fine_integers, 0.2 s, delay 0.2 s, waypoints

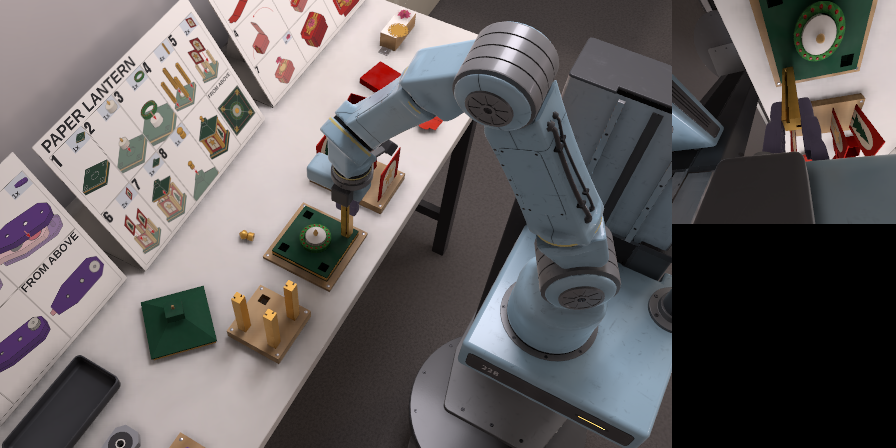R 96 -377 960, 0 0 -100, 1 -100 0, 15. Camera 749 -24 1989, -49 -29 -82, -51 86 0
9552,-37679,96011,-31393,-137,32,1510

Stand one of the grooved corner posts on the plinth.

9547,-37666,95711,-31413,-82,27,874
